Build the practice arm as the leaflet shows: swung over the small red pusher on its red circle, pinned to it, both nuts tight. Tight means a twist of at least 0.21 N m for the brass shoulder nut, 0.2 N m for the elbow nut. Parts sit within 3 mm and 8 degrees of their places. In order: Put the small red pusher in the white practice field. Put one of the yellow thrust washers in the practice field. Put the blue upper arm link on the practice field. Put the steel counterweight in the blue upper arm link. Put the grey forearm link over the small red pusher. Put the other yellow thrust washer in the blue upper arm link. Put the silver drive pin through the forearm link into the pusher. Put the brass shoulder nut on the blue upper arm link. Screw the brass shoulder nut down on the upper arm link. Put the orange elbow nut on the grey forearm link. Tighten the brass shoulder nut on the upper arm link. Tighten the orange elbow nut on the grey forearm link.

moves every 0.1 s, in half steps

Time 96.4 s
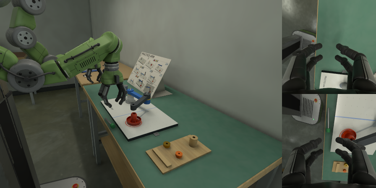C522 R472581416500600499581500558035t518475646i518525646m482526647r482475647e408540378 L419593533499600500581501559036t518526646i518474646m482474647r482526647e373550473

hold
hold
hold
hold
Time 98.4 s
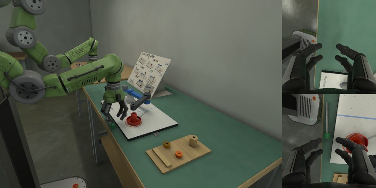C522 R472601417500600500581500558035t518475646i518525646m482526647r482475647e407549377 L417592532499600500581501559036t518526646i518474646m482474647r482526647e373550473

R492504494506504492500m500499500r500501500
R487510489510508485500t500507498i500490497m500490497r500511497
R484520486512510482500t500502500i500498500m500498500r500502500
R484530488512510482500t500504499i500493498m500493498r500507498
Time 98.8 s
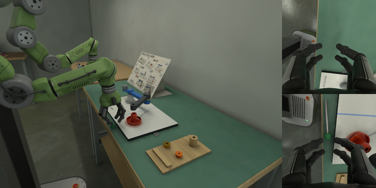C522 R470605415510599506584489553026t518478646i518521645m482521646r482480646e399552373 L417592532499600500581501559036t518526646i518474646m482474647r482526647e373550473

R490536493507508490500t500512496i500483494m500483494r500517494
R497534497t500501500i500499500m500498500r500502500
R500524500502500499500t500496502i500506503m500506503r500494503
R499514498m500511504r500488504
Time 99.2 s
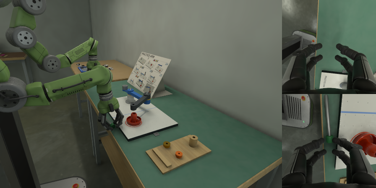C522 R469611414513599508585485551023t518480646i518518646m482518646r482483646e395554370 L417592532499600500581501559036t518526646i518474646m482474647r482526647e373550473

R497506497
R493502496
R493500496
R493502496
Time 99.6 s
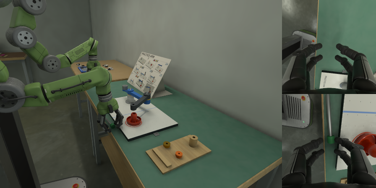C522 R468611414513599509585484551029t518478647i518522647m482522646r482478647e394554369 L417592532499600500581500559036t518526646i518474646m482474647r482526647e373550473

R495506497
R498510499
hold
hold
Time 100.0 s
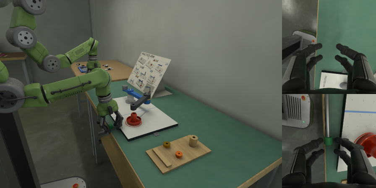C522 R468613414513599509585485551029t518478647i518522647m482521646r482478647e394554369 L417592532499600500581501559036t518526646i518474646m482474647r482526647e373550473

Rt500503500i500497500m500498500r500503500
Rt500505500i500494500m500496500r500505500
R499500498t500505500r500505500
Rt500505500i500494500m500496500r500505500
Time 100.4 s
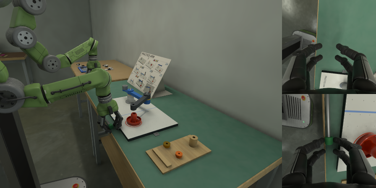C522 R468613414513599509585485551020t518482647i518518647m482518646r482482647e394554369 L417592532499600500581501559036t518526646i518474646m482474647r482526647e373550473

Rt500502500i500499500m500499501r500501500
Rt500509496i500485494m500487495r500513495
Rt500518492i500473487m500476489r500525488
R500500500t500520491i500471485m500475487r500526487
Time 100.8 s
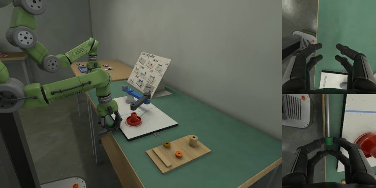C522 R468613414513599509585485551016t518484646i518516646m482506642r482495642e394554369 L417592532499600500581501559036t518526646i518474646m482474647r482526647e373550473

R502498501i500473487m500485493r500516492
Rt500517493i500476489m500489495r500512495
R500498500t500515494i500478491m500491496r500509496
Rt500514495i500480492m500492497r500508497
Rt500513495i500482492m500494497r500506497
Rt500511495i500483493m500495498r500505498
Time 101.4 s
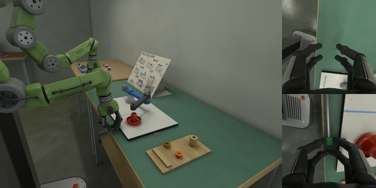C522 R469613414513599508585485551016t518484647i518516646m482506643r482495643e394554369 L417592532499600500581501559036t518526646i518474646m482474647r482526647e373550473

Rt500510496i500485495m500497499r500503499
Rt500509496i500486495m500498499r500502499
Rt500509497i500487496m500499500r500501500
Rt500508497i500488496m500499500r500501500
R498492499t500507497i500489496m500501500r500499500
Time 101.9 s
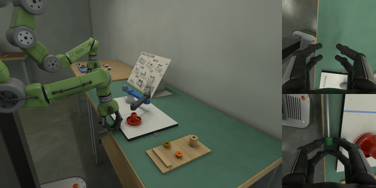C522 R469613414513599509585485551017t518484647i518516647m482507643r482494644e394554370 L417592532499600500581501559036t518526646i518474646m482474647r482526647e373550473

R498484501t500506498i500490497m500501501
R499474502499500502500i500491497m500502501r500498501
R499464504495500505500
R497454511494500508500t501506498i500492497m500502500r500498501
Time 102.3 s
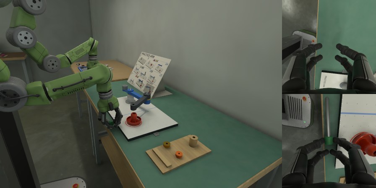C522 R468608415511599507585487551017t518483647i518516647m482509644r482492644e396553370 L417592532499600500581501559036t518526646i518474646m482474647r482526647e373550473

R495448518494500510500
R491446525493500512500t500505498
R486448533493500512500r500499500
R482452538494500510500
